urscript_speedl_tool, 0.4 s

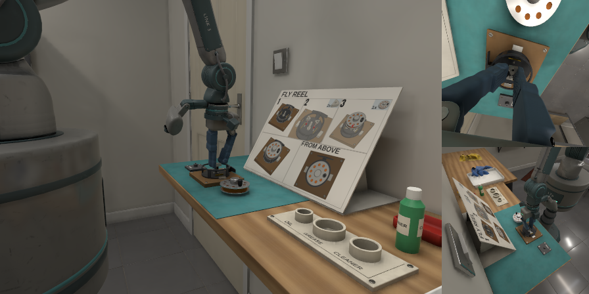R -19 195 807, -5 99 12, -92 0 -39, 15. Base. Camera 248, 0 18 98, 100 0 0

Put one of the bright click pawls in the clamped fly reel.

speedl(in_tool([0.008, 0.001, 0.037, 0.00, 0.00, 0.00]), a=5)
rq_move(220)
set_base([0.000, 0.000, 0.000])
